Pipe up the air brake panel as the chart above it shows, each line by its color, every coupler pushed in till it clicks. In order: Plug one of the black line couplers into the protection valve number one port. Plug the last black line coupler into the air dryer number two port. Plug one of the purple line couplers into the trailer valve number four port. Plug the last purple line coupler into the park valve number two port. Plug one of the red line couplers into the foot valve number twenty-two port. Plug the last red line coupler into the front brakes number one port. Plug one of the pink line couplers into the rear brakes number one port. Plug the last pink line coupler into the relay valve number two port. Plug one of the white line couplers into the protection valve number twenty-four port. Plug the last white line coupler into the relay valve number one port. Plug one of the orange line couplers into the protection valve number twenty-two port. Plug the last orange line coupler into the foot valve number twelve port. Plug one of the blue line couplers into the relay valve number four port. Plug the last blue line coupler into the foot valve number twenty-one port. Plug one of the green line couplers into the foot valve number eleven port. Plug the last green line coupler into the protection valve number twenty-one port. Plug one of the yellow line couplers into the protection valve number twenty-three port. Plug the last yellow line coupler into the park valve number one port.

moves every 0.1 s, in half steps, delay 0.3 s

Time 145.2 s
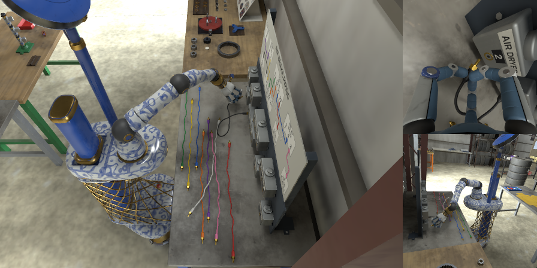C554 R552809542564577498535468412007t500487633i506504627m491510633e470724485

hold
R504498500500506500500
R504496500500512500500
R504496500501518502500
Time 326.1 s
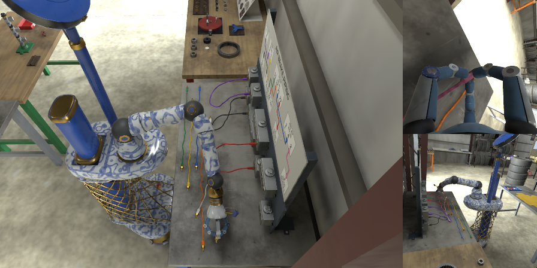C554 R510806334508567426418463458013t500488632i513507631m485508632e482718444

R505464515518468505500m507493495
R512474517516466506500t500506496i500499500m506493495
R517482519513464505500
R521488519511464504500
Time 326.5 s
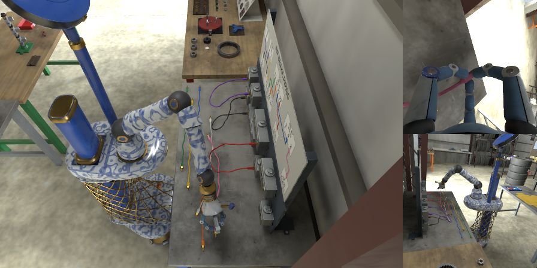C554 R509796338521576439431467435013t500488632i512507630m485508632e468695430

R528496518511464504500
R532502519508464503500
R534508518505464502500
R537512519505462502500
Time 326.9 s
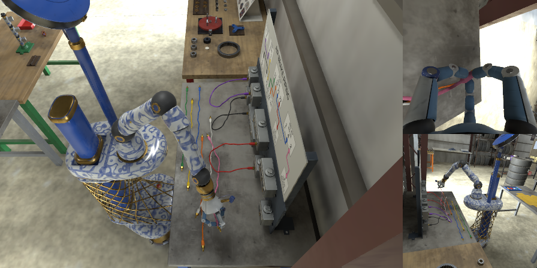C554 R513794342531581450449470419013t500488632i512506630m485508632e457686417

R538514518505462502500
R537514519504462500500
R535516520502462499500
R533516521501464497500
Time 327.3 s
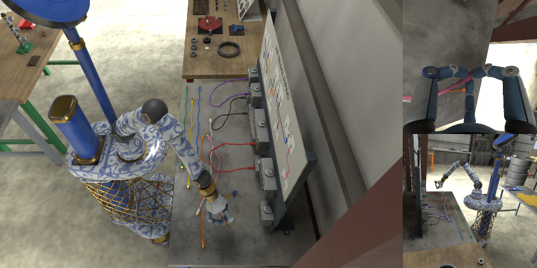C554 R521796346541583462474471408013t500488632i512506630m485508632e451687406

R530518520502464495500
R528518518501462493500t500506495i501500501
R523520518500464491500
R523520518500466489500
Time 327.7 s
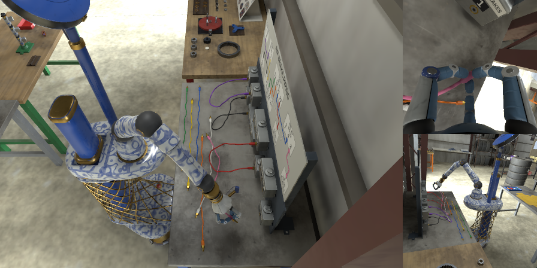C554 R530799351551583476502471404013t500488632i512506630m485508632e446691393

R528522518499466487500
R535524515499470487500
R546526511502476490500
R553526507501484493500
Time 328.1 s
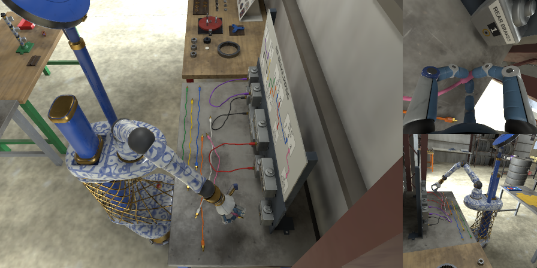C554 R535802354559580488522469408013t500488632i512506631m485508632e440699380

R547524503500492496500
R537518504
R520508502
R506502499t500505496i501501501m505494496
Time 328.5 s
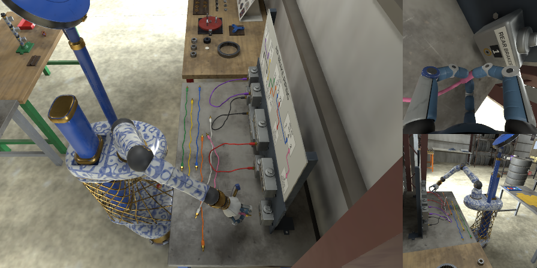C554 R545807357565576497535467412013t500488632i513506631m485508632e442711373

Rt500504497i502501502m504495497
hold
Ri501501501
hold
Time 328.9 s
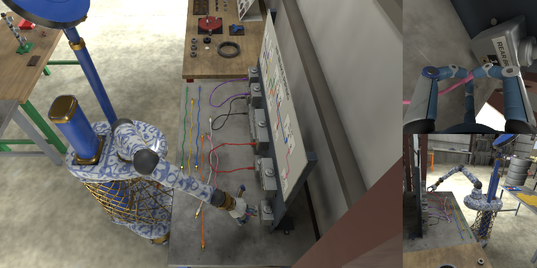C554 R549809357565576498535467412013t500488632i513507631m484508632e444713373

hold
Ri500499500
hold
hold
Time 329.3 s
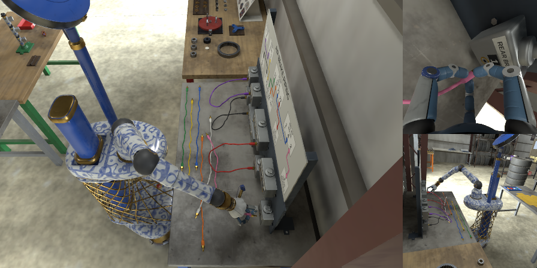C554 R549809357565576498535467412014t500488632i514508632m484508632e444713373

hold
hold
hold
Ri499500499
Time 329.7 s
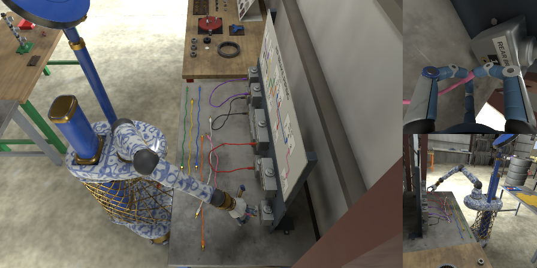C554 R549809357565576498535467412014t500488632i514507632m484508632e444713373

hold
hold
hold
hold
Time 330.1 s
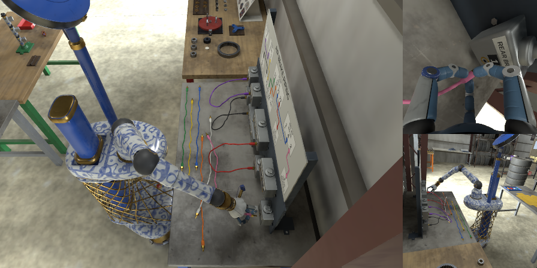C554 R549809357565576498535467412014t500488632i514507632m484508632e444713373

hold
hold
hold
hold
